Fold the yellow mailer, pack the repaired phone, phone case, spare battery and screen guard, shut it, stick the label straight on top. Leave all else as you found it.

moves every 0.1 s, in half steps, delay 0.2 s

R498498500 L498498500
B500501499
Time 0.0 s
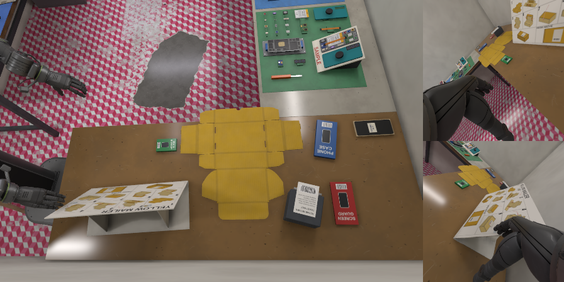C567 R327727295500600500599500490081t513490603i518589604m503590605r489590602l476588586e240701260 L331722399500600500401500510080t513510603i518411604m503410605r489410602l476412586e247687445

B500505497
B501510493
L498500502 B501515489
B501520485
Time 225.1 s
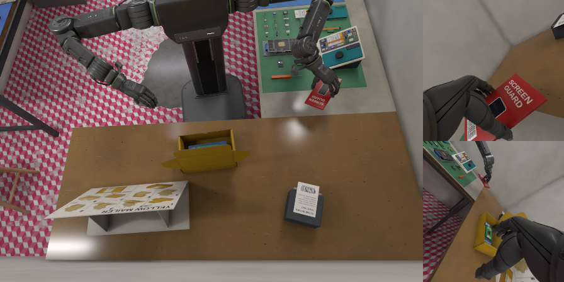C567 R410723385515596475595480477072t512497604i518581606m503582605r489582602l477582589e331692454 L583744396515597480425524561075t512506604i517418606m504418605r489419602l477422590e587697492

L364496420506528505500e484464358
L365496418506528505500e472462355
L367496418506528505500e462462360
L367496418507528507500e451468365
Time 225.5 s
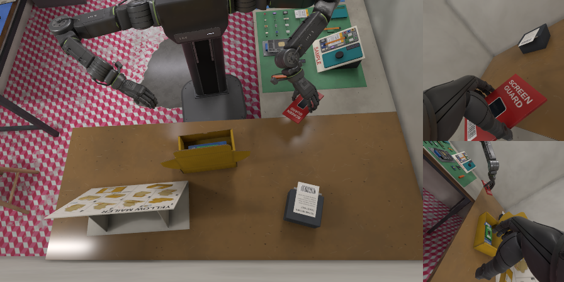C567 R410723385515596475595480477072t512497604i518581606m503582605r489582602l477582589e331692454 L561744382510598483435520573075t512506604i517418606m504418605r489419602l477422590e588692469

L362496424505528506500e439474370
L357496431506528505500t499486502i500505501m501505501r501503500e436480380
L352498447506530505500e422468385
L349498461506530505500e419466397
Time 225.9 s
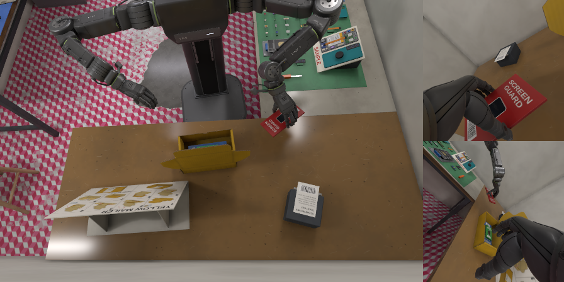C567 R410723385515596475595480477072t512497604i518581606m503582605r489582602l477582589e331692454 L539744368505599485447515583075t512506604i517418606m504418605r489419602l477422590e581686446

L346500475506528505500e412466404
L345500481506528505500e403464411
L345500483507528507500e401472419
L345500481508528505500e394480425
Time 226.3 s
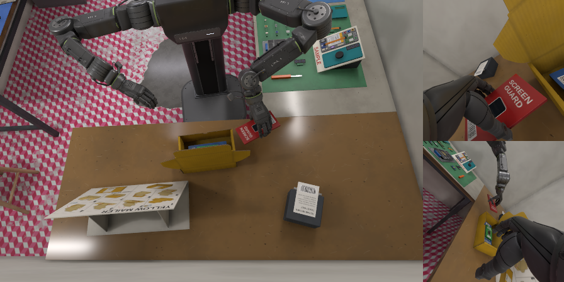C567 R410723385515596475595480477072t512497604i518581606m503582605r489582602l477582589e331693454 L514744361501599489461511591075t512506604i518418606m504418606r490419602l477422590e568681428

L345498477506528505500e395494433
L346498475506528505500e391502438
L346498471505528506500e390510446
L354498469505526506500t500487502m500505500r500504501e394514455
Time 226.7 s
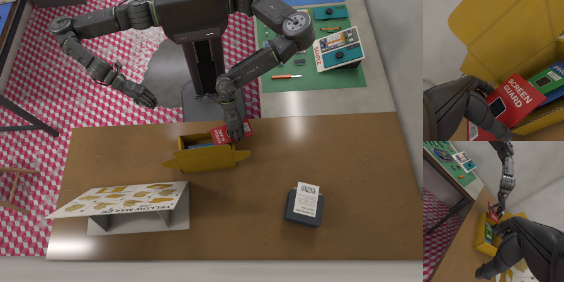C567 R409723385515596475595480477072t512497604i518581606m503582605r489582602l477582589e331692454 L488744357497600493476506597075t512506604i518418606m504418606r490419602l477422590e551677415

L395498479504520504500
L445498489
L484498497r499501500
hold
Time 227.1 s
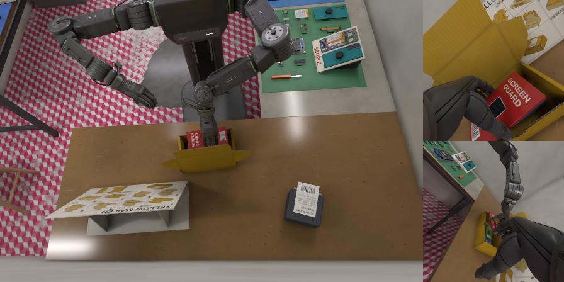C567 R409723385515596475595479477072t512497604i518581606m503582605r489582602l477582589e331692454 L466744352494600497489502599075t512506604i518418606m504418606r490421602l477422590e534678407

Lt501487502r500501500
hold
hold
hold
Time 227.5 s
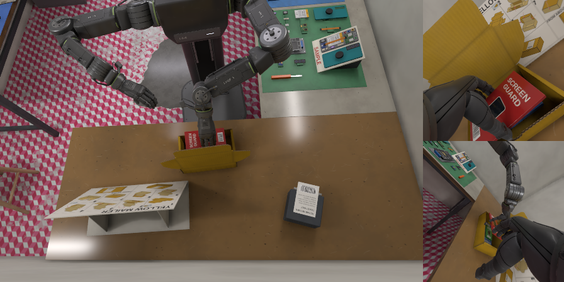C567 R410723385515596475595480477072t512497604i518581606m503582605r489582602l477582589e331692454 L465744352494600497490502599075t512505604i518418606m504418606r489422602l477422590e532679406

L504498502
L506498503
hold
hold
hold
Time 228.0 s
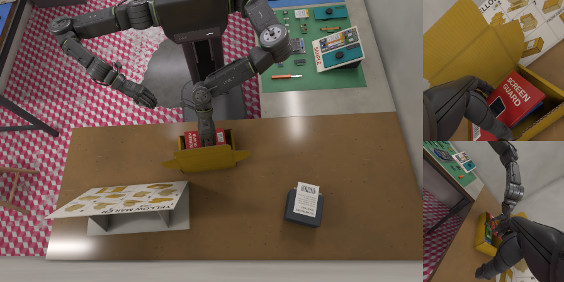C567 R409723385515596475595479477072t512497604i518581606m503582605r489582602l477582589e331692454 L465744352494600497490502599075t513505605i518418606m504418606r489423602l477422590e533679406

L500516480
L497536462
L498562458
L501578468e473550488
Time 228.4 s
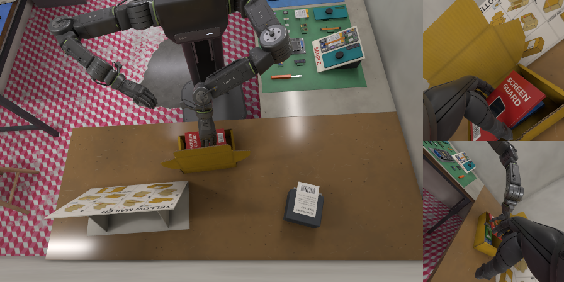C567 R409723385515596475595479477072t512497604i518581606m503582605r489582602l477582589e331692454 L465745350494600497490502599075t513505605i518418606m504418606r489423602l477422590e533679406

L501576484
L502562496
L502538502
Lt501491502i500505501m499504500l500501501
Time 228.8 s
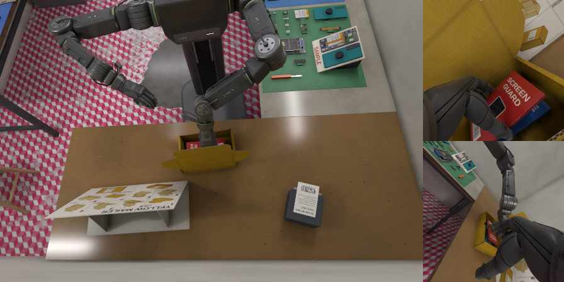C567 R409724385515596475595479477072t512497604i518581606m503582605r489582602l477582589e331692454 L465757345494600498490502599075t513505605i518418606m504418606r489423602l477422590e529687404

Lt500499500i500499500m500501500l500500501
Lt500504499i500497499m500500501r500501500
Lt500504499i500497499m500499500r500499500l500499499
L502502502t500505499i500497499m500497500r500498500l500497499
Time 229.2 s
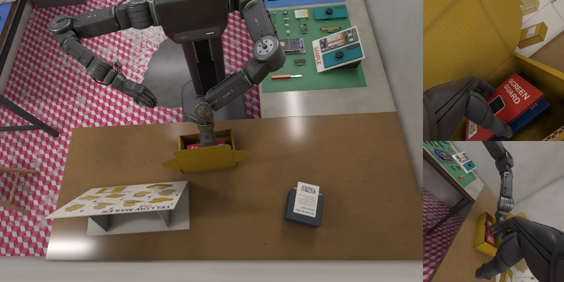C567 R409723385515596475595479477072t512497604i518581606m503582605r489582602l477582589e331692454 L465760345494600496490503599072t513503605i518418606m504418605r489422602l477422591e528689404

Lt500504499i500495499m500496500r500498500l500495498
Lt500506498i500490496m500493499r500495500l500493497
L502498502t500506497i500491496m500493498r500486498l500493496
Lt500505498m499494498r500485497l499491494
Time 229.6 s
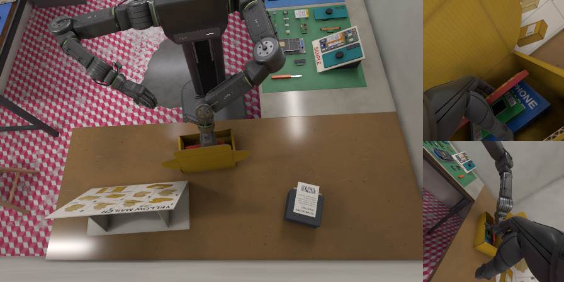C567 R409723385515596475595479477072t512497604i518581606m503582605r489582602l477582589e331692454 L465761345494600497490502599080t513508604i517416606m504414606r489419602l477419589e528690404

hold
Lr500499500l498493496
Ll499495497
hold
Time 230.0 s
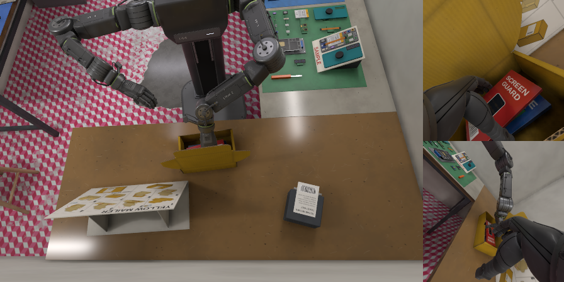C567 R409723385515596475595479477072t512497604i518581606m503582605r489582602l477582589e331692454 L465761345494600497490502599080t513513602i518408602m503408604r489404600l477412586e528690404

Lr500501500l500499499
Lr500501500
Ll500501501
hold
L502490502t500501499i500498499m500498499r500498499l500499500
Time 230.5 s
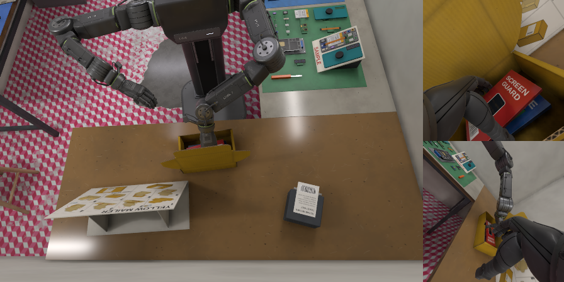C567 R409723385515596475595479477072t512497604i518581606m503582605r489582602l477582589e331692454 L465761345494600497490502599080t513514602i518408602m503407604r489407601l476408583e528690404

L502476500
L506444505500504502500r500499499
L513404515498512502500l500498499e531440513
L528386525496528502500
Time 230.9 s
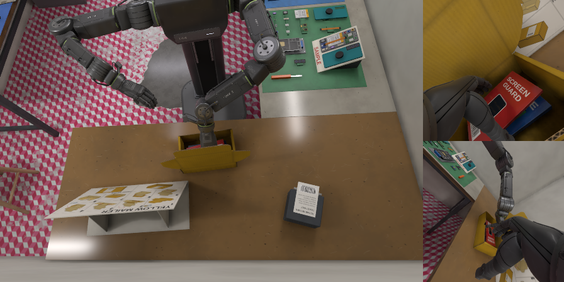C567 R409723385515596475595479477072t512497604i518581606m503582605r489582602l477582589e331692454 L465759345494600497490502599080t513514601i518406601m503406603r489405600l477409584e528689404

L545392532494548501500
L562416531492564501500l500501500
L572434528492574501500l500501500
L576444527492576501500
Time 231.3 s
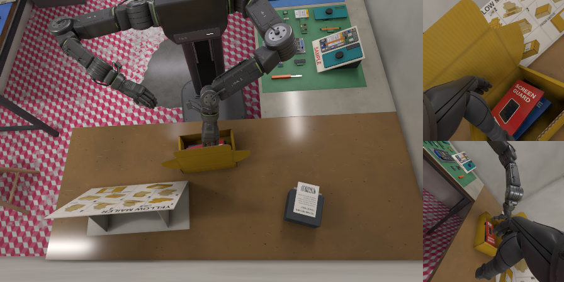C567 R409723385515596475595479477072t512497604i518581606m503582605r489582602l477582589e331693454 L469742348492600496507505600080t513515601i518406601m503405603r489406599l476407582e537679407

L576448527492578503500e595488562
L574448526490578503500
L574448525490578503500
L576448523490576503500
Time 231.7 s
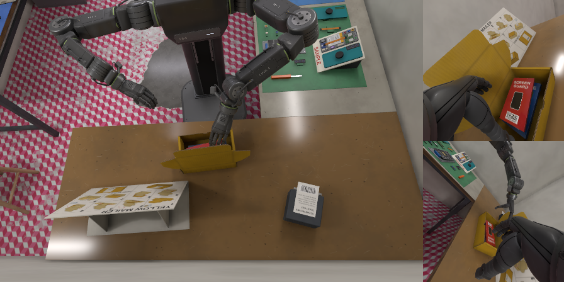C567 R410723385515596475595479477072t512497604i518581606m503582605r489582602l477582589e331693454 L481733353490599495548509587080t513515601i518406601m503405603r489406599l477408582e555676417

L576448523490576505500
L576450525490578505500
L576450527490578505500
L562458521492566503500
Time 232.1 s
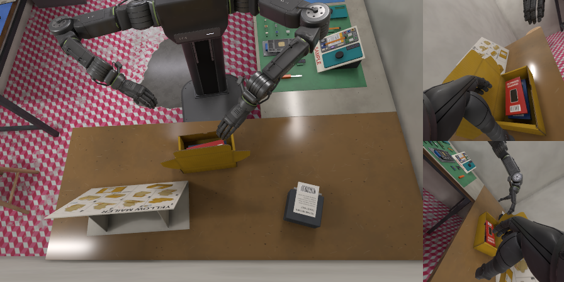C567 R410723385515596475595479477072t512497604i518581606m503582605r489582602l477582589e331692454 L493725356487599495580514558080t513515601i518406601m503405603r489406599l477408582e566680426

L539472515494542503500
L517486508498520502500
hold
hold
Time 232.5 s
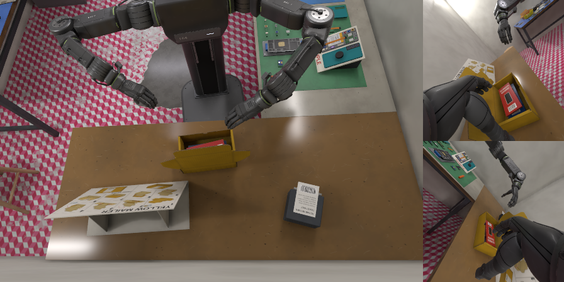C567 R410723385515596475595479477072t512497604i518581606m503582605r489582602l477582589e331692454 L502719360483598495594518528080t513515601i518406601m503405603r489406599l477408582e570686429

hold
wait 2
Lm500501500l500500501
Lt500499501i499502501m500514501r500507502l500501501
Lt500498502i497503502m500540492r500530500l500515506
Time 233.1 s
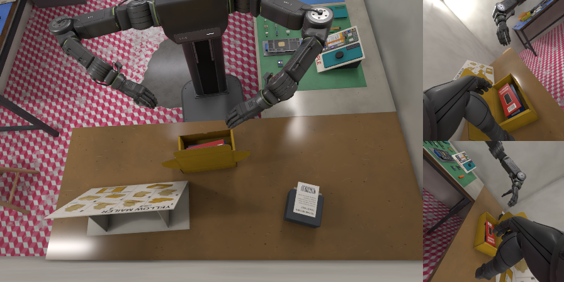C567 R410723385515596475595479477072t512497604i518581606m503582605r489582602l477582589e331692454 L502718360483598495595518527080t513515601i518406601m503406603r489406599l476408582e570686429

Lt500496502i496504502m501551472r501554481l504546501
Lm502540461r502550460l506556477
Lr503527459l505539464
Ll503514470
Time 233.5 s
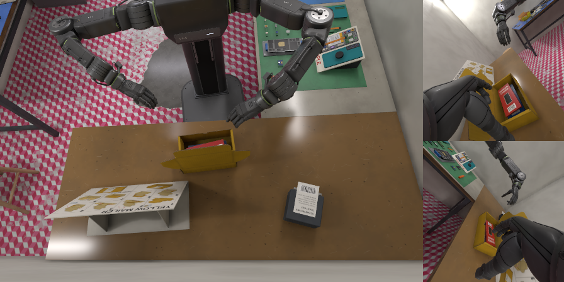C567 R410723385515596475595479477072t512497604i518581606m503582605r489582602l477582589e331692454 L502718360483598495595518527068t513512603i514409603m504454585r489451591l478441588e570686429

Lm500501495
Lm500500498r500500497
Ll501500498
hold
